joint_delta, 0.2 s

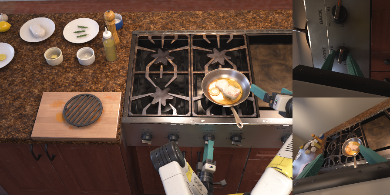R joints 83 -48 2 133 58 61 127, 312 -378 1307, 80 -34 -50, -55 -76 -35, 110. L joints -24 85 14 116 -25 -99 -134, 480 -306 810, 61 -79 5, 26 14 -95, 35. Camera -53 411 2348, 49 -36 -80, -66 -75 -7

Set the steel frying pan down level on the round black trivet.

L502492494507493510505500
